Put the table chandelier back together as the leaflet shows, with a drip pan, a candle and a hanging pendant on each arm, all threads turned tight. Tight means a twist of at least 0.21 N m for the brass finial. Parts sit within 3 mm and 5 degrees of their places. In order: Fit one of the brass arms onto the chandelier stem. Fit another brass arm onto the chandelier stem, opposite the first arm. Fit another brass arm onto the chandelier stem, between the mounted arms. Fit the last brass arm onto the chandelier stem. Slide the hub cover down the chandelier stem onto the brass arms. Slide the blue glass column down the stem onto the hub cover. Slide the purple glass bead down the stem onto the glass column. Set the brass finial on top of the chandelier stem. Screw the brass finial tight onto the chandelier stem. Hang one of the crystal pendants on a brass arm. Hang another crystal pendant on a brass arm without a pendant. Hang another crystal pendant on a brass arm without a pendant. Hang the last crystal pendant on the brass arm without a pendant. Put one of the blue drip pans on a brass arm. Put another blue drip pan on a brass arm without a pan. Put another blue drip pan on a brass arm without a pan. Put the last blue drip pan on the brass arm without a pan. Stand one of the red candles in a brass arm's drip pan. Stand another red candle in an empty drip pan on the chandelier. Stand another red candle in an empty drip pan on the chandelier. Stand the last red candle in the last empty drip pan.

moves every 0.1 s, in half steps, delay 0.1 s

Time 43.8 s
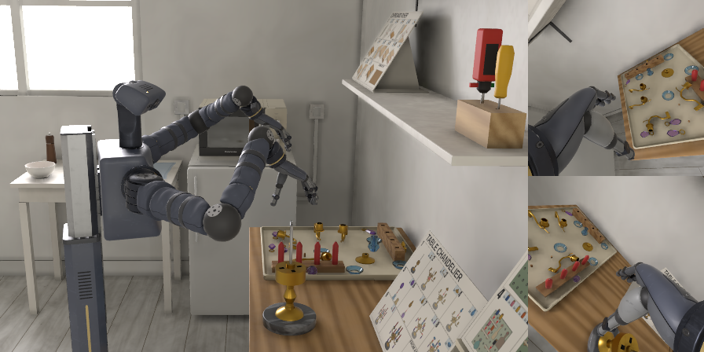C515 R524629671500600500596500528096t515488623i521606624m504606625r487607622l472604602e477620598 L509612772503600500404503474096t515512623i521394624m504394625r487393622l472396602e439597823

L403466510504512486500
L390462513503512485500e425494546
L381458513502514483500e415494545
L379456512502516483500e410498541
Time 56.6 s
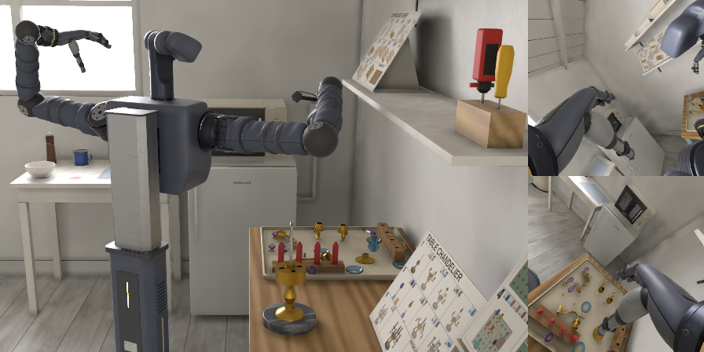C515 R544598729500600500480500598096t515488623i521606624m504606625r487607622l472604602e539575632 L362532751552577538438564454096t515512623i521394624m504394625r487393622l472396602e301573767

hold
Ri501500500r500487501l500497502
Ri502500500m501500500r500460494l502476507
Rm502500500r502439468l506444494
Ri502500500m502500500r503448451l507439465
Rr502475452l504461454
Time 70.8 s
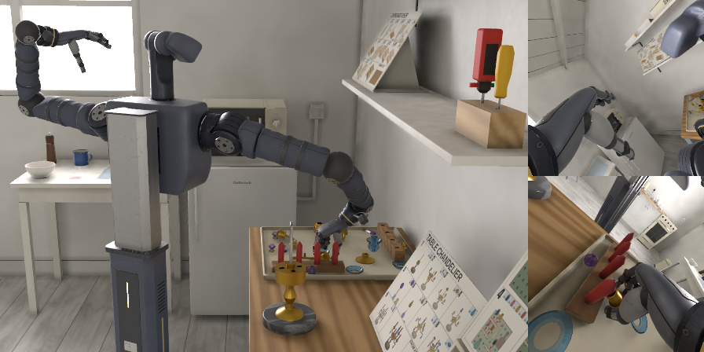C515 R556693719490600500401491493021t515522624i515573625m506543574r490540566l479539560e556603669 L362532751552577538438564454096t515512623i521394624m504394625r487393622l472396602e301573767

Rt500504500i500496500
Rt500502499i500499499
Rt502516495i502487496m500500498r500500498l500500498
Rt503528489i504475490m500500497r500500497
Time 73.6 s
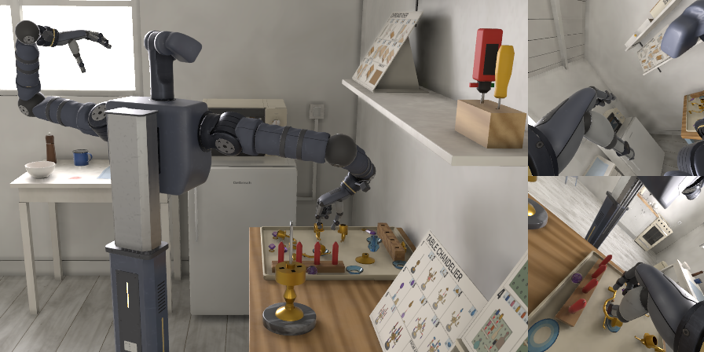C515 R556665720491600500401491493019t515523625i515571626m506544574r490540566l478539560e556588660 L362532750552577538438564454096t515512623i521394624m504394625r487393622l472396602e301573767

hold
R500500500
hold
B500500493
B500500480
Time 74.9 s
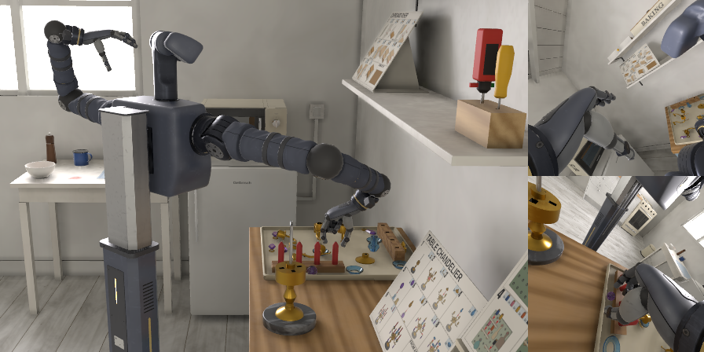C515 R557664677491600503403490523025t515519625i515574626m506544574r490540566l478539560e540587620 L383532765561577520428564475096t515512623i521394624m504394625r487393622l472396602e328573799

B500500448
B500500460
R499500503 B500500474
B500500489
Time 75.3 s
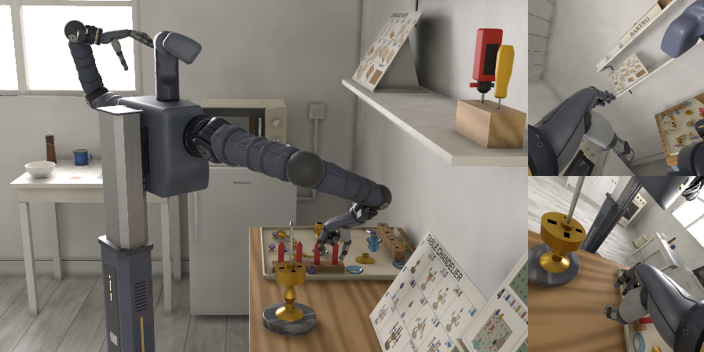C515 R553664654492600505408490539025t515519625i515574626m506544574r490540566l478539560e526587602 L395532770563577510424564487096t515512623i521394624m504394625r487393622l472396602e347573813

R500500504 L496500500
hold
hold
hold
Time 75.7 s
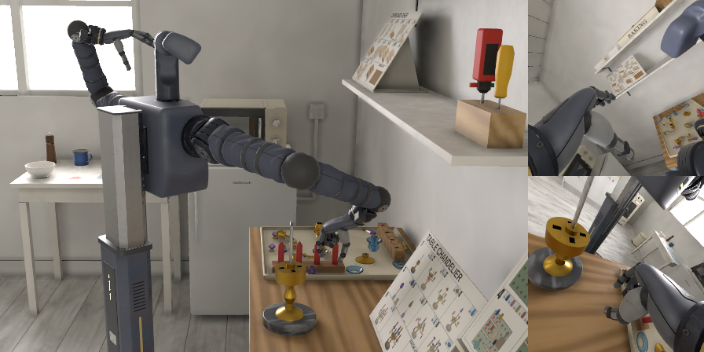C515 R552664652492600505409490540025t515519625i515574626m506544574r490540566l478539560e525588600 L396532771564577509424564489096t515512623i521394624m504394625r487393622l472396602e349573814

hold
Rt500497500i500504500m500500503
Rt500488501i502514501m499502519
Rt500478501i504521501m498522541
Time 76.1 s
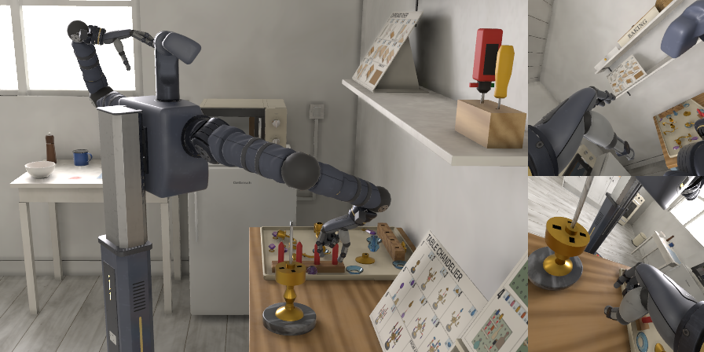C515 R552664652492600505409490540025t515519625i515575626m506543575r490540566l478539560e525588600 L396532771564577509424564489096t515512623i521394624m504394625r487393622l472396602e349573814

Rt500474498i505525498m499547546
Rt500480497i506515498m501559531
Ri505510497m502541511
Ri503505499m501522500
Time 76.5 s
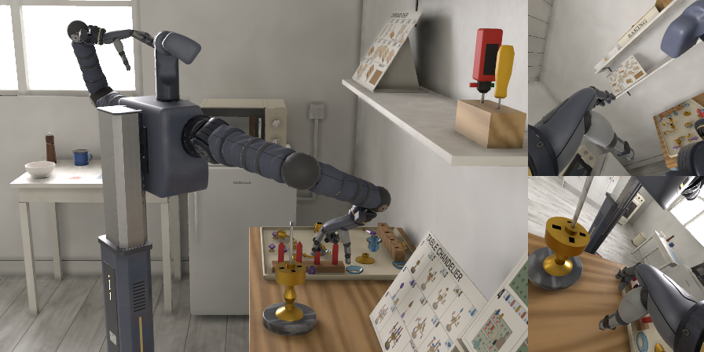C515 R552664652492600505409491540085t515493624i521601625m505585625r490540566l478539560e525588600 L396532771564577509424564489096t515512623i521394624m504394625r487393622l472396602e349573814

hold
hold
hold
R503498505499510498500
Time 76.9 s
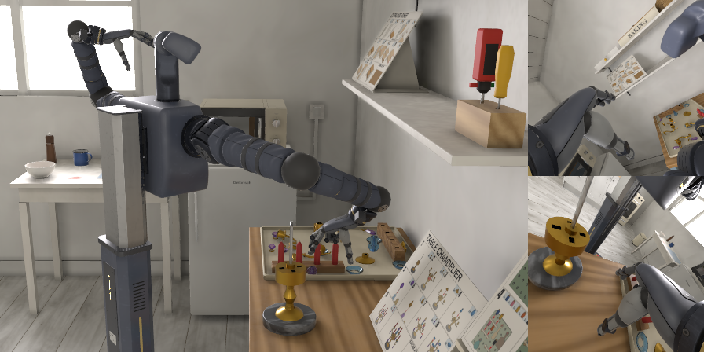C515 R552664652492600505409490540096t515488623i524607624m506606625r490540566l478539560e525588600 L396532771564577509424564489096t515512623i521394624m504394625r487393622l472396602e349573814

R508494510498520497500
R510488515497530495500
R512482521494540494500
R502466529494548494500
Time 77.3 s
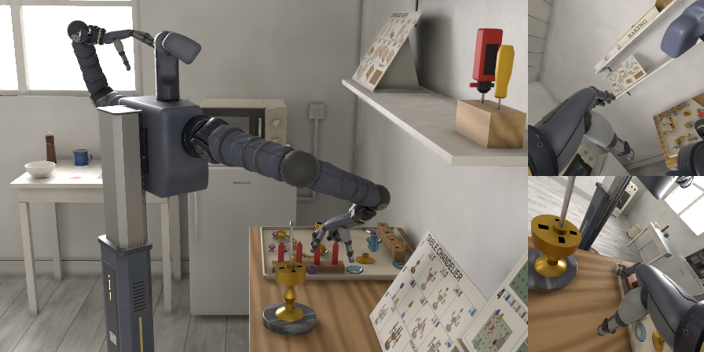C515 R554663655495600503418494556096t515488623i524606624m506606625r490540566l478539560e523584598 L396532771564577509424564489096t515512623i521394624m504394625r487393622l472396602e349573814

R486446537494550494500
R464422538495542496500
R445406537498532497500
R435402536501522497500
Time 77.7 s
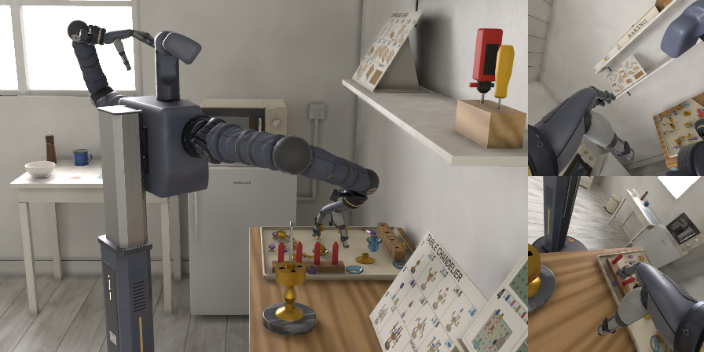C515 R549649663500600500441500581096t515488623i524606624m506606625r490540566l478539560e515570593 L396532771564577509424564489096t515512623i521394624m504394625r487393622l472396602e349573814

R432404533500516500500
R435402527501514502500
R440398520501514502500
R447392511501514502500
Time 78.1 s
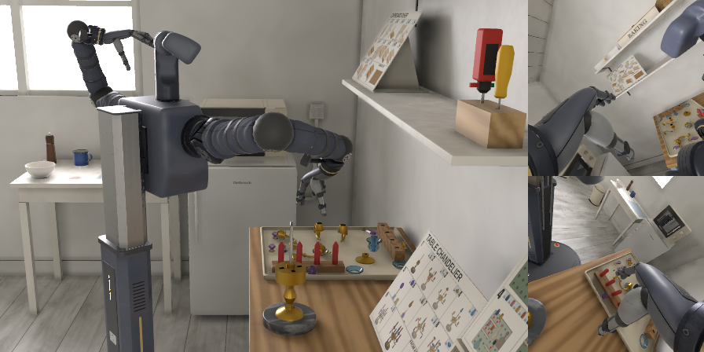C515 R535627669501600499452501588096t515488623i524606624m506607625r490540566l478539560e502558589 L396532771564577509424564489096t515512623i521394624m504394625r487393622l472396602e349573814

R454388500501514502500
R467386486501514502500
R478386473501516502500e437488485
R492388461501516502500e450504484
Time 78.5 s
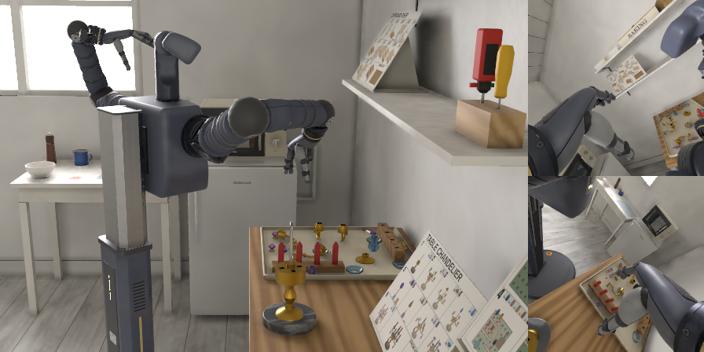C515 R526605669501600500461501592096t515488623i524606624m506607625r490540566l479539560e491552586 L396532771564577509424564489096t515512623i521394624m504394625r487393622l472396602e349573814

R504390450500514500500e473522485
R514394439500514500500e491528489
R522398433501514502500e503522494
R527402430499512503500
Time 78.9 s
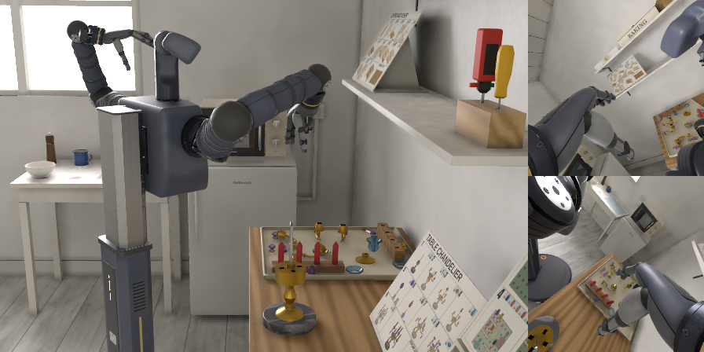C515 R526581659501600500472500596096t515488623i524606624m506607625r490540566l479539560e483556583 L396532771564577509424564489096t515512623i521394624m504394625r487393622l472396602e349573814

R527406430498512501500
R526412435498512501500
R523422442498510501500e505468513
R517444456498506501500e504472511
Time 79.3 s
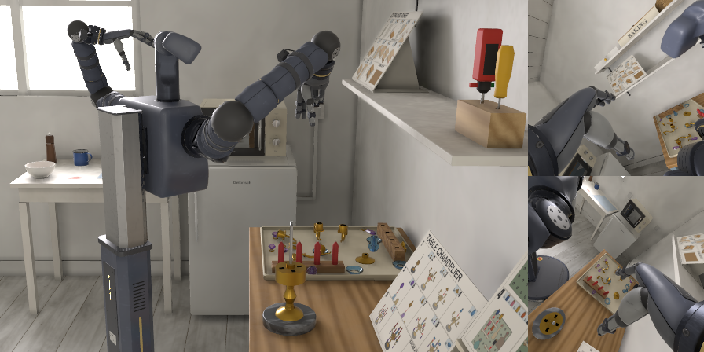C515 R532558642500600500483500599096t515488623i524606624m506607625r490540566l479539560e484552585 L396532771564577509424564489096t515512623i521394624m504394625r487393622l472396602e349573814

R512464473500504500500e503480510
R508482486
hold
hold
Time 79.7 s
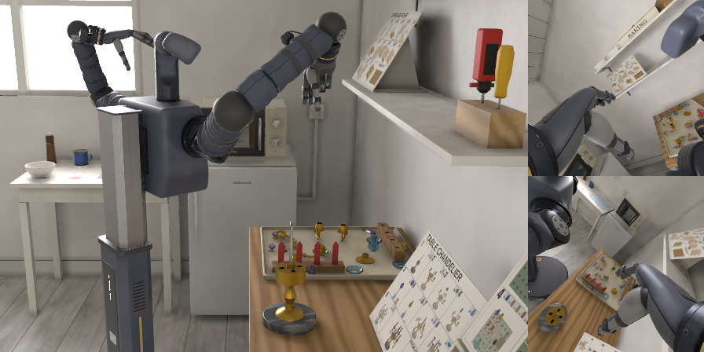C515 R534551637500600500486500599096t515488623i524606624m506607625r490540566l479539560e485549586 L396532771564577509424564489096t515512623i521394624m504394625r487393622l472396602e350573814

hold
B500500499
B500500494
B500500485
B500500475
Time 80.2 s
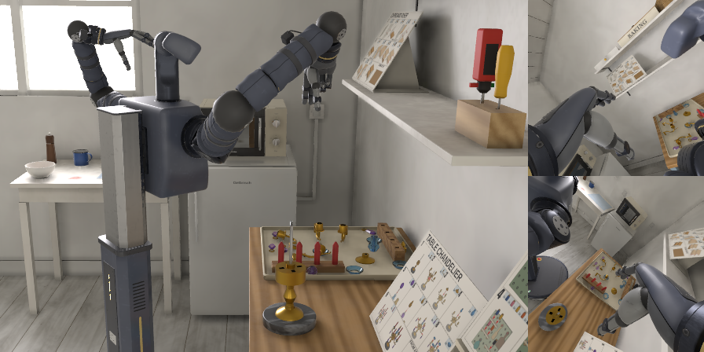C515 R533551637500600500486500599096t515488623i524606624m506607625r490540566l479539560e484549586 L396532771564577508424564489096t515512623i521394624m504394625r487393622l472396602e350573815

R501500497 B500500465
B500500456
R498500497 B500500447
L502500499 B500500440
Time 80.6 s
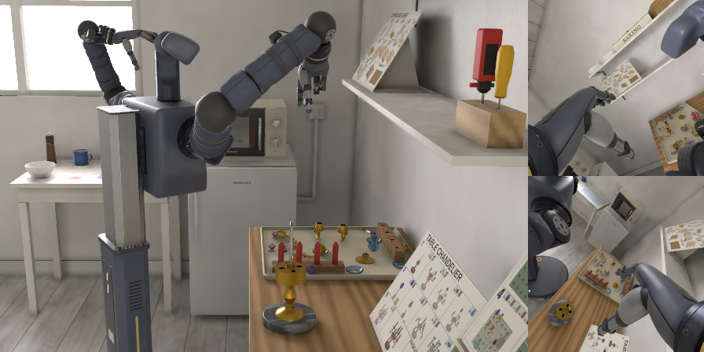C515 R526551623500600500498500600096t515488623i524606624m506607625r490540566l478539560e468549577 L406532773564577501423564498096t515512623i521394624m504394625r487393622l472396602e368573823

B500500434
B500500429
R500500500500502500500 B500500425
B500500423
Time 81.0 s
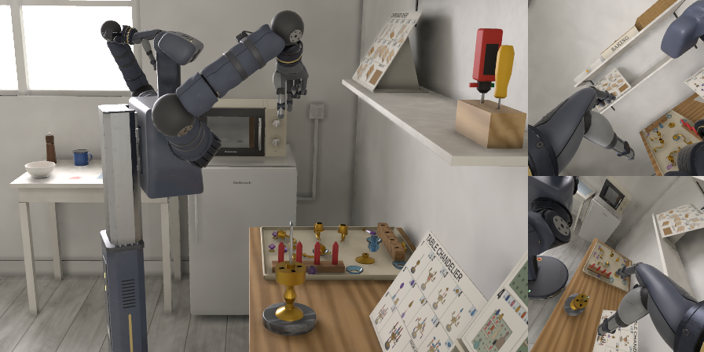C515 R509551602500600500519500598096t515488623i524606624m506607625r490540566l479539560e442549570 L423532774563577487425564514096t515512623i521394624m504394625r487393622l472396602e398573831

L500500500 B500500422
B500500422
B500500423
B500500426
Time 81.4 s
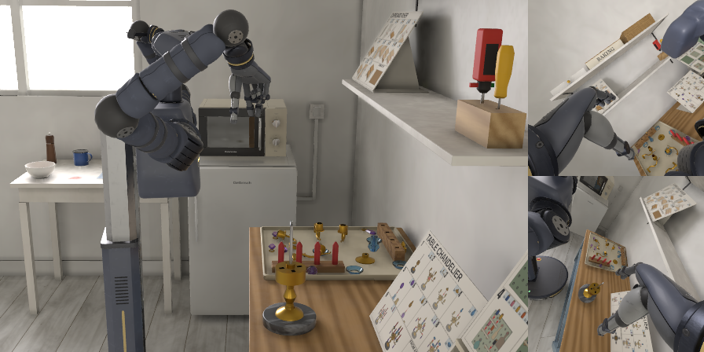C515 R484551584500600500543500590096t515488623i524606624m506607625r490540566l479539560e411549568 L442532771558577473430564532096t515512623i521394624m504394625r487393622l472396602e431573832

B500500430
B500500436
B500500443
B500500451
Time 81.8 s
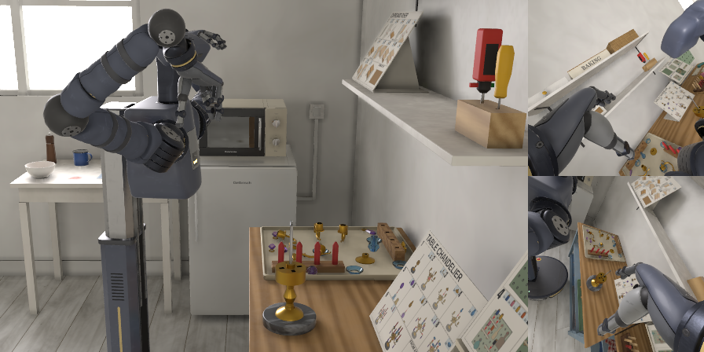C515 R463551573500600500559500581096t515488623i524606624m506607625r490540566l479539560e392550571 L456532765552577462438564544096t515512623i521394624m504394625r487393622l472396602e453573829

B500500459
L499500503 B500500469
B500500479
R503500501 B500500489
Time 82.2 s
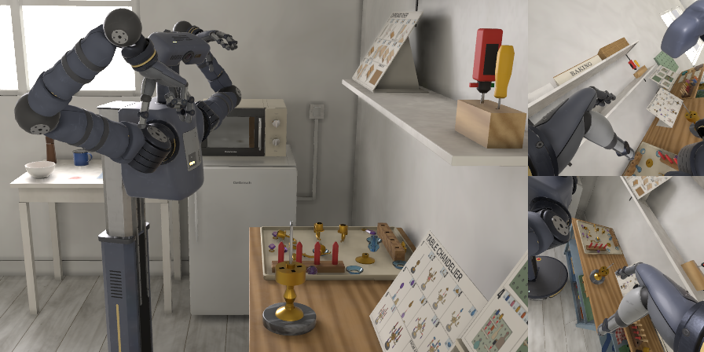C515 R447551569500600500569500573096t515488623i524606624m506607625r490540566l479539560e376550575 L465532760547577456444564552096t515512623i521394624m504394625r487393622l472396602e470573823

R503500501500498500500
hold
hold
hold
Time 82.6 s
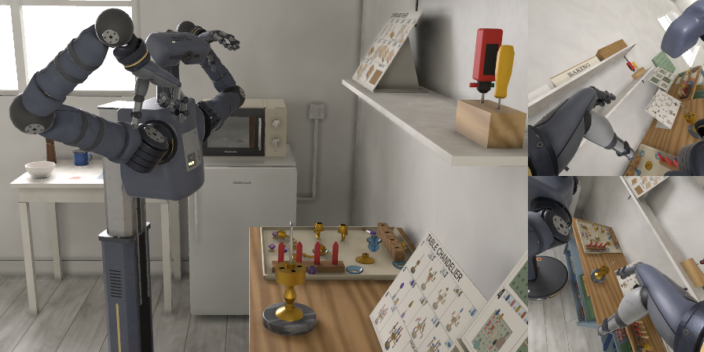C515 R445551568500600500570500572096t515488623i524606624m506607625r490540566l479539560e374550576 L467532759546577455445564553096t515512623i521394624m504394625r487393622l472396602e473573822

hold
hold
Li501500500r500508501l500501501
Li502500500m501500500r500538496l502520507
Li502500500m502500500r502563471l505552499
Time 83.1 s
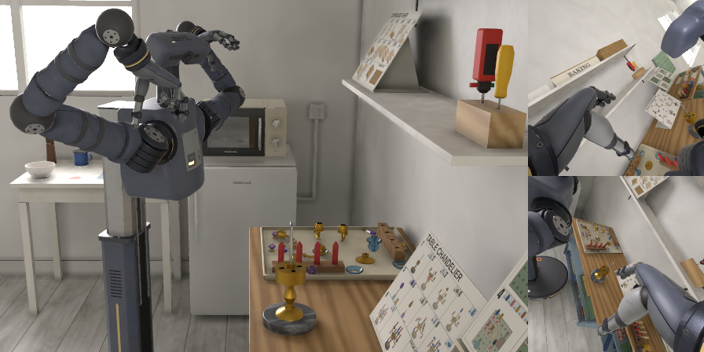C515 R445551568500600500569500572096t515488623i524606624m506607625r490540566l479539560e374550576 L467532759546577455445564553096t515512623i522394624m504394625r488398622l472397603e473573822

Lr502555450l507563471
Lr502528451l505543452
Li501500500r501505472l502514460
Ll500500484
